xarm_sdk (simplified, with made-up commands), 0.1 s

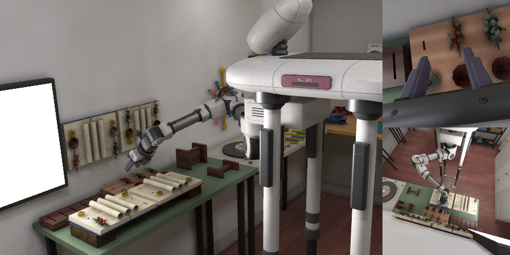R 847 64 132, 70 0 -72, 0 -100 0, 47. Base. Camera -456 1153 723, 64 -73 -25, -76 -65 -5
arm.set_servo_cartesian([846.5, 63.8, 131.8, 179.8, -44.1, 0.0])
arm.set_gripper_position(363)
base.move(0.0, 0.0, 0.0)

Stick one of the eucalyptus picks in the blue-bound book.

arm.set_servo_cartesian([880.8, 11.1, 128.2, 179.8, -44.2, 0.0])
base.move(-0.2, 0.0, 0.0)
